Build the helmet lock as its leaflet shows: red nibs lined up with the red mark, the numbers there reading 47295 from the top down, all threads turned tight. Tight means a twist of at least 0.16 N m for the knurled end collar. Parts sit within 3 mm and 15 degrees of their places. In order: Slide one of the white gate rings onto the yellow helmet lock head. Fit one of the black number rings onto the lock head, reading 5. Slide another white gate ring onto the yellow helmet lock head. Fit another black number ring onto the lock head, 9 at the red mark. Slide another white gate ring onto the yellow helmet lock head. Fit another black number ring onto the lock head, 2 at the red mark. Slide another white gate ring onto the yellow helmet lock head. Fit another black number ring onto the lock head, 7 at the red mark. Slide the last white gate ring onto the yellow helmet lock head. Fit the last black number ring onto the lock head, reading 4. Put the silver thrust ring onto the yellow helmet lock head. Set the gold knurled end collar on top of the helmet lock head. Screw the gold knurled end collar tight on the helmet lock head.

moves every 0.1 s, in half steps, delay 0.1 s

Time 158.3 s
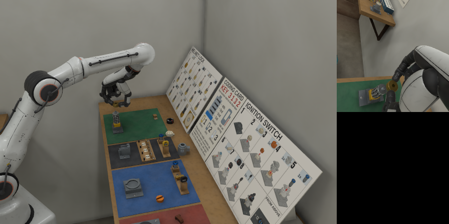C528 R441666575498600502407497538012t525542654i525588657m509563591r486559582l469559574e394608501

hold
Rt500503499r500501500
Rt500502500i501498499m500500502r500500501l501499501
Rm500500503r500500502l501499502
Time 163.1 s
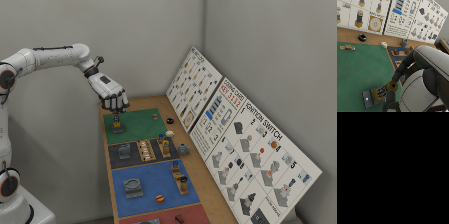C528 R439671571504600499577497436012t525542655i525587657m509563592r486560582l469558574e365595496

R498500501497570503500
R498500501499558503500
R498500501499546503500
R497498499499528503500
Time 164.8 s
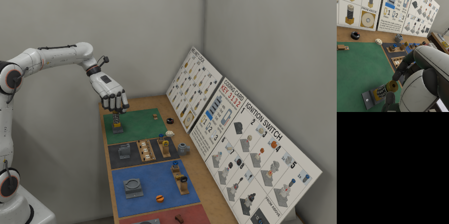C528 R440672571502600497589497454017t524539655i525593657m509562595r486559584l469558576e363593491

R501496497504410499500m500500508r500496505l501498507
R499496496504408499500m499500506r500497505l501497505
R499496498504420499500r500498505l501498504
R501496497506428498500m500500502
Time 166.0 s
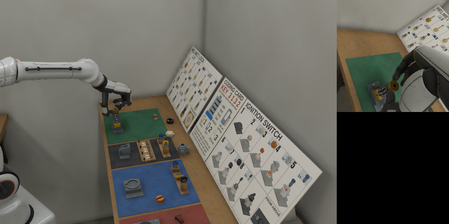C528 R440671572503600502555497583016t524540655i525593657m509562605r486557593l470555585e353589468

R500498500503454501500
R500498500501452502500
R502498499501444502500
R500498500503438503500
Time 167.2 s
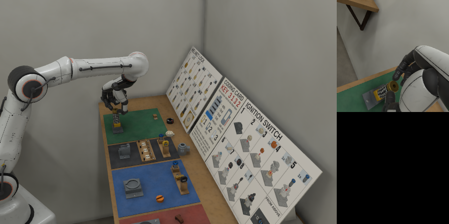C528 R440671573499600503417497555016t524540655i525593657m509562605r486557593l470555585e389602494

R497500499497454503500
R498498501497478503500
hold
hold
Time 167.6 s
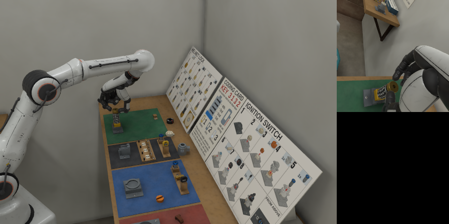C528 R440671573497600502407496537016t524540655i525593657m509562605r486557593l470555585e393607500

Rt500504500i500495500
R499500498498502501500t500505500i500494500
Rt500501500i500494500
R499498498500504500500t500499499i500498498
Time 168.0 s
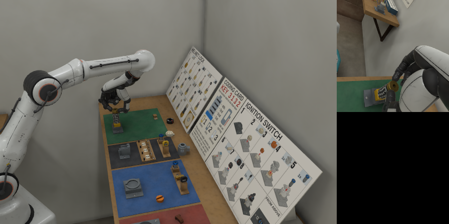C528 R440671573497600501407496538012t524542655i525589658m509562605r486557593l470555585e394607500

Rt500503498i501496497m500500498r500501498l500500498
R499498496500506500500t501507497i501494497m500500495r500500496l501500496
R499498498500524500500i501494497r500500496
R499498498501544497500t501508498i501493498m500500495r499500496l501501496
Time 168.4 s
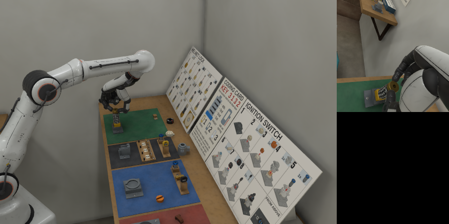C528 R440671573496600501411496546011t524543654i525588656m509562601r486557590l470555581e392606498

R499498496501564497500m500500496r499500496l501501496
R499496496502580499500m500500496r500501496
R501496497504588499500m500500496r500501496l500501497
R499498498503590497500m500500496r500501496l500501497
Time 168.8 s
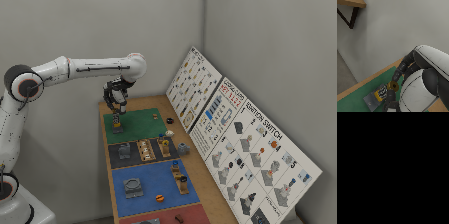C528 R440671573497600501450497586010t524543654i525587656m509562595r486557585l470557577e380596486

R499498496503586497500m500500496r500501496l500501497
R499498496503580495500m500501496l500501497
R499498496503572495500r499502498l500501498
R499498498503562495500m500502498l500501498
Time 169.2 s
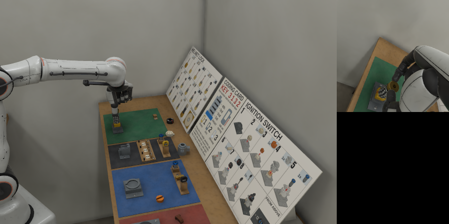C528 R440671573498600503507498600011t524543654i525587656m509563590r486559581l469558573e363590475

R499498496501558496500
R499498496501554496500r500502499
R499498498501548496500
R499498498501546497500
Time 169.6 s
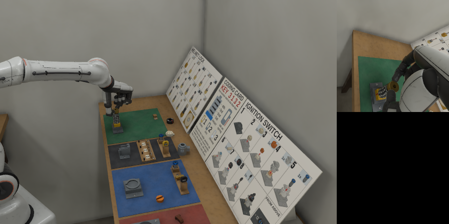C528 R440671572500600503546497589011t524543654i525587656m509564589r486561580l469559572e355589469

R499498498499544498500
R497500499499544496500
R497500499499544496500
R497498499499544498500
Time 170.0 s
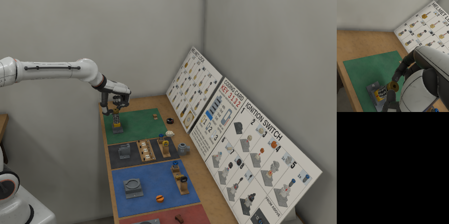C528 R440671572502600503573496568011t524543654i525588656m509564589r486561580l469559572e352589467

R499500498497548499500
R499500498497550499500
R499500498497556499500
R499500498497568499500
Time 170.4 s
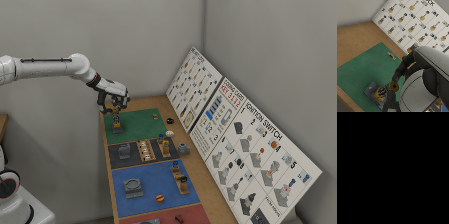C528 R440671572502600502594497535011t524543655i525587656m509564589r486561580l469559572e353589469

R500500500497580499500
R500500500497588499500
R500500500496592499500
R498500501496590501500
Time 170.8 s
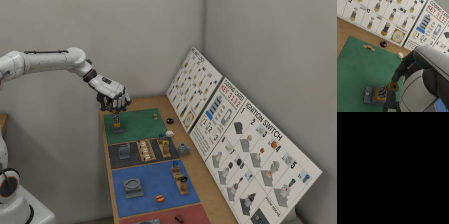C528 R440671572504600501596497471011t524543655i525588657m509564589r486561580l469559572e360591484

R498500501496588501500
R498500501496584501500
R498500501496574501500
R499500498497562503500
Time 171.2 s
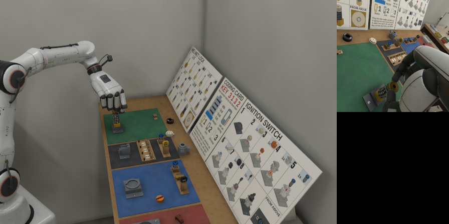C528 R440671572504600499561497420011t524543655i525588657m509564589r486561580l469559572e369599503

R499500498499550503500
R499500498499536503500
hold
R499500498499504503500
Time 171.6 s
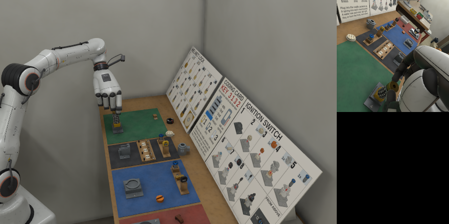C528 R440671572502600497537497407011t524543655i525588657m509564589r486561580l469559572e374604510

Rt502506497i501494497l500501500
R499500498500500500500t502504498i500497498
Rt501503499i500498499m500500501l501500501
R499498498m500499502r500499501l501499502
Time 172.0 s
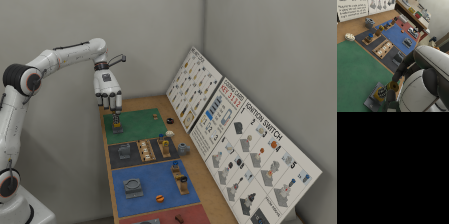C528 R439672572502600497537497407012t525543654i525588656m509564589r486561580l469560572e374604511

Rt500502500i500498500m500499501r500500501l501499501
R499498498500498500500t500501500i500499500m500500499r500500499l500501499
R499498498500492500500t500499500i500500499
R499498498500476500500t500499499i500501499
R499498496500458500500t500498499i500502499
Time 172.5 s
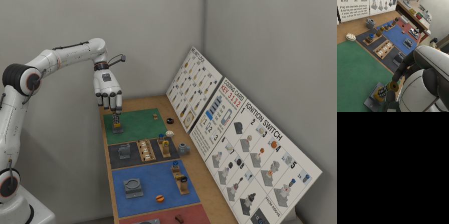C528 R440672572502600497541496409013t525542655i525589656m509564589r486561579l468560572e373603509

R499496496502436499500t500498500i500502500
R501496496502422499500
R501496497502414499500t500500501i500502500m500499505r500498503l501497503
R499496498502412499500m500499508r500497509l500498504
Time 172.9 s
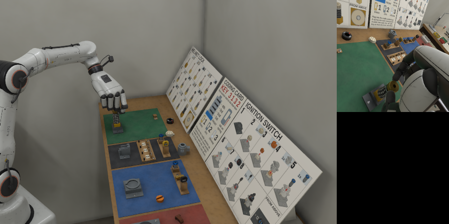C528 R440672572502600497581497441016t525540654i525591656m509564590r486561579l468560572e364594494

R499496498504408499500m500500508r500499507l500499506
R499496496504406499500m500500508r500499504l501499504
R499494496504414499500m500499507r500500503l502497505
R499494498506422498500m500499506l501498505
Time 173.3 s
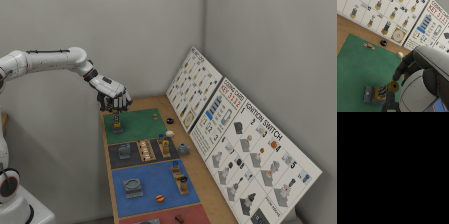C528 R440672572503600498600497506016t525540655i525593656m509563601r486558588l469557578e356590474

R499496498506432500500m500500503r500500503l501499505
R501496496504440501500r500500503
R501496497504446499500t499500500r500500503
R501496497504450499500r500499502
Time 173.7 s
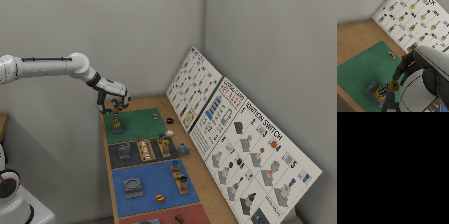C528 R440672572503600500584498554016t525540655i525593656m509562605r486558592l470555584e352589467

R503496497503456501500
R503496497503458501500
R502498499503458501500
R501498497503456501500
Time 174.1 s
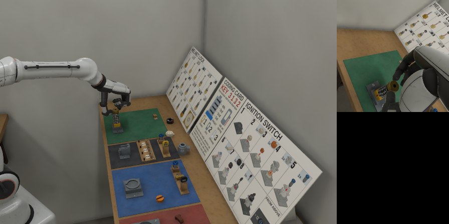C528 R440671572503600501561497579016t524540655i525593656m509562605r486557593l470555584e353589468

R502498499503454501500
R502498499503452501500
R500498500503446503500
R500498500503440503500
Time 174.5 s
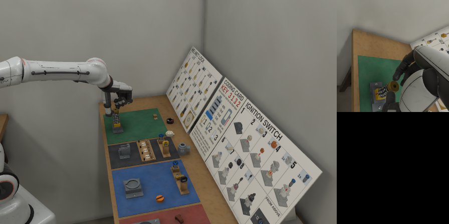C528 R440671572502600503529497596016t524540655i525593656m509562605r486557593l470555584e358590472

R502498499501434502500
R502498499501428502500
R500498500501420504500
R500500500499416504500
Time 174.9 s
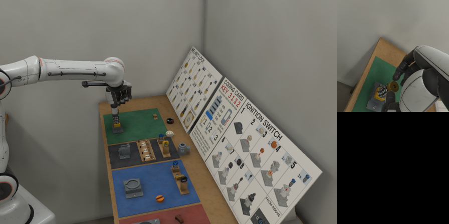C528 R440671573501600504478497597016t524540655i525593656m509562605r486557593l470555584e371593480

R500500500499410503500
R499500498497412503500
R499498498497422505500
R500500500497434505500
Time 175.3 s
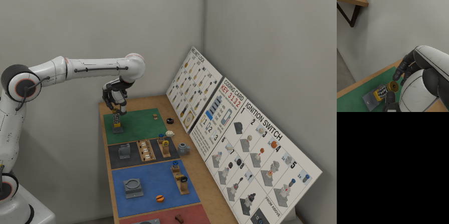C528 R440671572499600503423497563016t524540655i525593656m509562605r486557593l470555584e388602493

R498500501497450503500
R498500501497472503500
R498498501497490503500
R499498498
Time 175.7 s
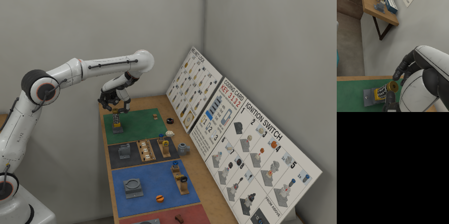C528 R440671573497600503407496537016t524540655i525593656m509562605r486557593l470555584e393607500

hold
Rt501502500i500498501
Rt500505500i500496501
R499500498500502500500i500495500
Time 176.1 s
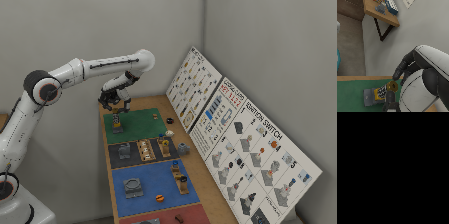C528 R440671573497600502407496537014t524541655i525592657m509562605r486557593l470555584e394607500

R499500498500504500500t500499500i501494500
Rt500499499i500498499
R499498496499502498500t501503498i501496498m500500497r499501498l500501498
R499498498499506498500t501508497i501495497m500499495r500500496l501500496
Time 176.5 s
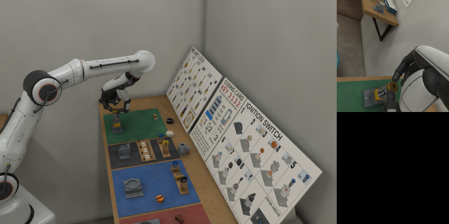C528 R440672573497600502408496539012t524542655i525588657m509562605r486557593l470555584e393607499

R499498498500522500500m500500495r500500496l501501496
R499498498500542500500t501508497i501493497m500500495r500500496l501501496
R499496496502562499500t501507498m500500496r500500496l501501496
R499496496502578499500m500500496r500501496l500501497
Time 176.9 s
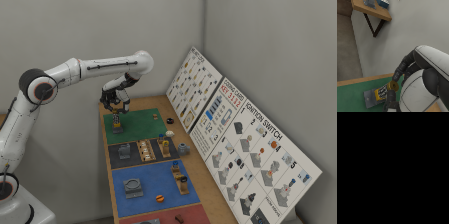C528 R440672573497600501419497558010t524544654i525588656m509562598r486557588l470556579e388602493

R499496496504588499500m500500496r500501496l500501497
R499496498503590497500m500500496r499501496l500501497
R499496496503586495500m500500496r499501496l500501497
R499498496503578495500
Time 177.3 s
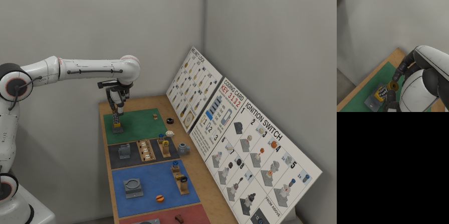C528 R440672573497600501471498596010t524544654i525588656m509562593r486558582l470558574e371592480

R499496496503572497500m500501497r500502498l500501498
R497496497503564497500
R497498497503560495500
R497498499501552496500m500501500r499502499
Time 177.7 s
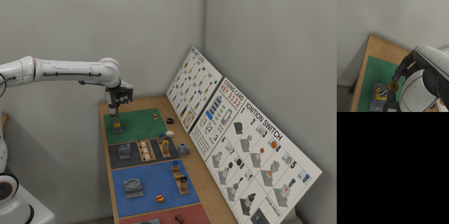C528 R440672572499600503523497597010t524544654i525588656m509563589r486560580l469559572e358590472

R499498498501550496500
R499498498501546496500
R497498499499544496500
R497498499499542498500
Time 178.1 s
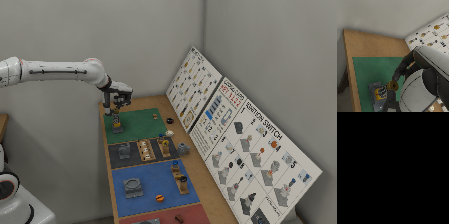C528 R440672572501600503557497582011t524544654i525588656m509564589r485561579l469559572e353589468

R497498499499544498500
R497498499499546498500
R499498498499548498500
R499498498497550499500
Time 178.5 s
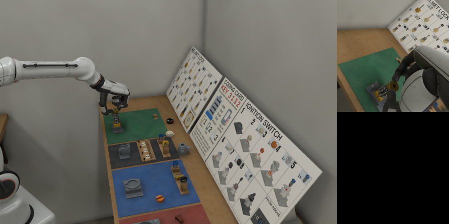C528 R440671572502600503581497558011t524544654i525588656m509564589r485561579l469559572e352589467

R500498500497556499500t502508497
R500498500497568497500
R500498500497580497500
R500498500497588499500
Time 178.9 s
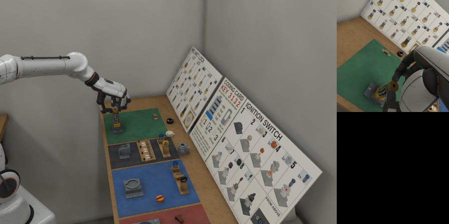C528 R440671572503600502599497515011t524544654i525588656m509564589r485561579l469559572e356590474

R500498500497590499500
R500498500496590501500
R498498501496588501500
R498500501496584501500
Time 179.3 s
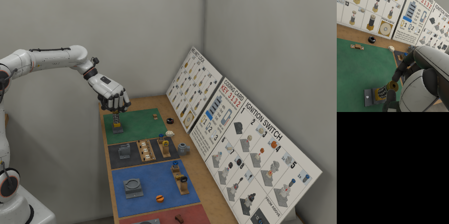C528 R440671572503600500586497449011t524544654i525588656m509564589r485561579l469559572e364594494

R498500501496574501500
R500500500497564503500
R499500498499552503500
R499500498498538501500
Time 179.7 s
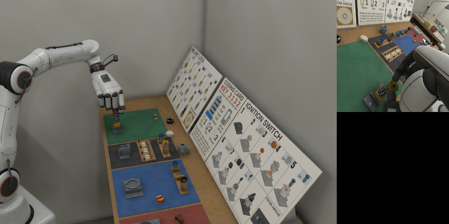C528 R440672572502600498548497412011t524544654i525588656m509564589r485561579l469559572e372602508

R499498498498520501500
hold
hold
hold
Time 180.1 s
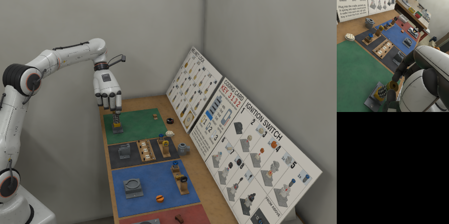C528 R439672572502600497537497407011t524544654i525588656m509564589r485561579l469559572e374604511

hold
hold
R501496496
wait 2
Rt502507498i500494498
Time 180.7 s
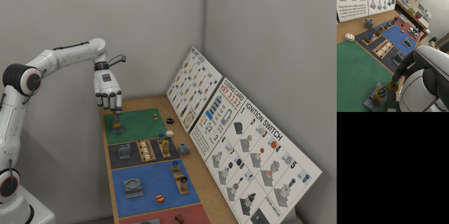C528 R439672572502600497537497407011t524544654i525588656m509564589r485561579l469559572e374604511

R499496498500496500500t501503499i500497499
R501498497500482500500t500499500i501500500
R501498497500464500500i500501500
R499496496500442500500t500498500i500502500
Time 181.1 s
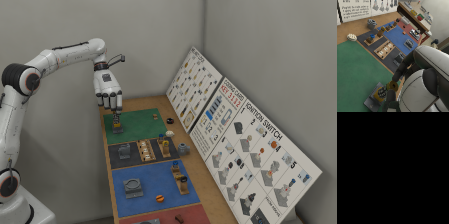C528 R440672572502600497546496411012t525543654i525589657m509564589r485561579l469559572e372602508

R499496496502424499500t500498500i500502500
R499496496503416501500
R499496498502410499500t499499500
R499498498504408499500i500501499
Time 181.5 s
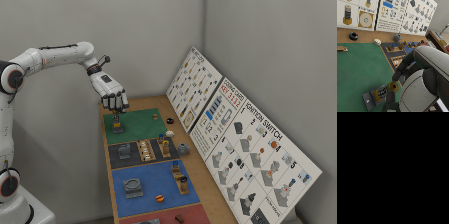C528 R440672572502600497587497450016t525540655i525591657m509564589r485561579l469559572e363593490

R499498496504408499500r501500500l499500500
R499496496504414499500
R499496498504422499500t500501500i499501500m500499506r500500504l500499502
R499496496504430501500m500498510r500499506l501497508
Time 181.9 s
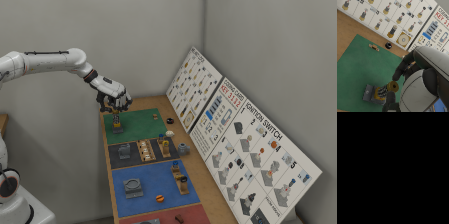C528 R440672572503600499599497516017t524540655i525592656m509564590r486561580l468559572e355589473

R499496496504438501500m500498511r500495507l501498505
R501496497504444501500m500500508r500497507l502497505
R501498497504450501500m500500505r499501505l502498504
R501498497504454501500m500500503r500501505
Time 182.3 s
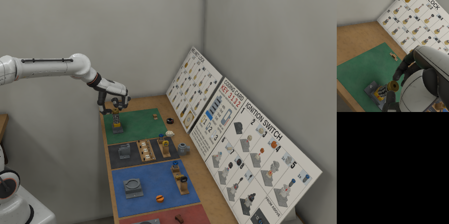C528 R440671572502600500581498559015t524541655i524593656m509562603r486557589l469555580e352589467

R501496497504456501500m500500502r500500503l501500502
R501496497503458501500l500501502
R501498497503458501500r500499501
R502500499503454501500r500499501l500501502
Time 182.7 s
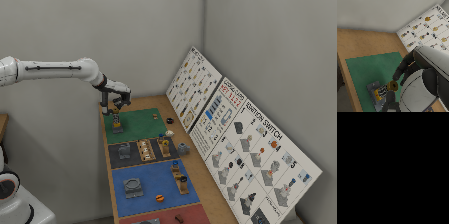C528 R440671572502600502557497582015t524541655i524593656m509562605r486558593l470555583e353589468

R502498499503452501500
R500498500503450501500
R500498500503444501500
R502500499501436502500
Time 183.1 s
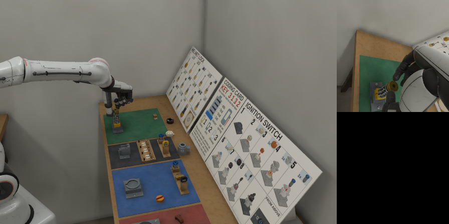C528 R440671572502600503523497597015t524541655i524593656m509562605r486557594l470556585e359590473

R502500499499430504500
R500500500499424504500
R500500500501418504500
R498500501499412504500
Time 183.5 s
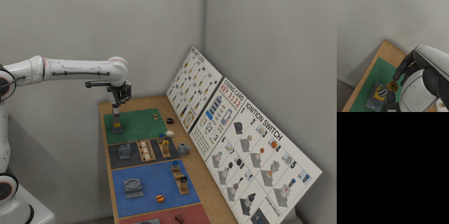C528 R440671572501600503469497595015t524541655i524593656m509562605r486557594l470556585e374594482

R500500500497410505500
R500500500497418505500
R497500499497430503500
R497500499497442503500
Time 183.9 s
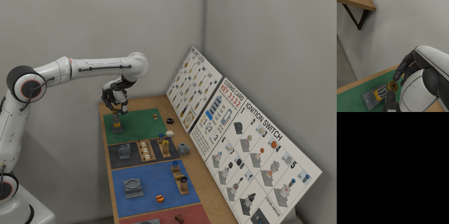C528 R440671572499600503418497557015t524541655i524593656m509562605r486557594l470556585e389603495

R498498501497462503500
R498500501497484503500
hold
hold
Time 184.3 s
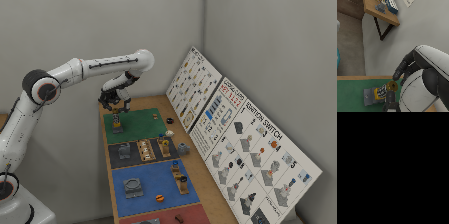C528 R440671572498600502407497536015t524541655i524593656m509562605r486557594l470556585e393607500

hold
hold
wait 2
R497500499
hold
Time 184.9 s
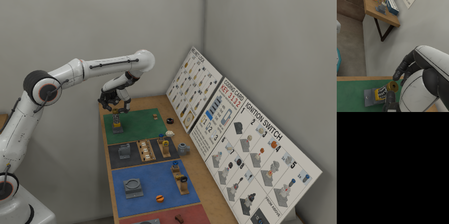C528 R440672572497600501407497537015t524541655i524593656m509562605r486557594l470556585e393607500

hold
R499498498
Ri500498500
R499498498500502500500i500495500
hold
R499498498500502500500i500495500
